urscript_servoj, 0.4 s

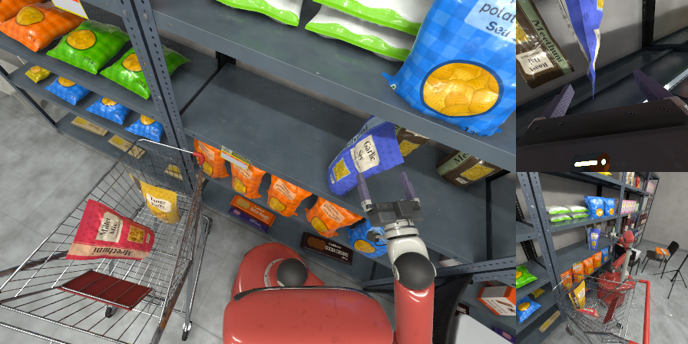R joints -26 -71 -15 112 -49 48 21, 188 -205 1069, 97 -25 3, 25 97 2, 110. Torso joints 190. Camera 43 245 1594, 42 -24 -87, -33 -94 10
servoj([-0.4558, -1.2306, -0.2577, 1.9602, -0.8555, 0.8326, 0.3593])
rq_move(1)
set_torso([0.190])

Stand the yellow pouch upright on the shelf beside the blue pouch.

servoj([-0.3819, -1.2277, -0.1551, 1.9648, -0.6314, 0.9158, 0.6163])
set_torso([0.189])
